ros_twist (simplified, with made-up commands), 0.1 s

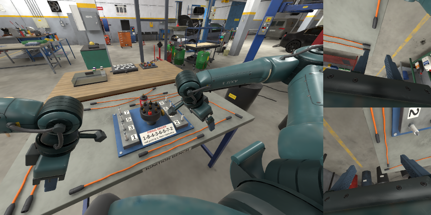R 338 -330 174, 0 -50 -87, 100 1 0, 110. L 333 175 171, 0 50 -86, -100 1 1, 40. Base. Head -25 38. Camera 108 -37 494, 71 -34 -62, -43 -90 0

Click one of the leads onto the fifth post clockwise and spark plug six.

right_twist: {linear: {x: 0.000, y: 0.000, z: 0.000}, angular: {x: 0.00, y: 0.00, z: 0.00}}
right_gripper: {position: 0.110}
left_twist: {linear: {x: 0.000, y: 0.000, z: 0.000}, angular: {x: 0.00, y: 0.00, z: 0.00}}
left_gripper: {position: 0.040}
cmd_vel: {linear: {x: 0.061, y: -0.043}, angular: {z: -0.07}}
head: {pan: 0.00, tilt: 0.00}
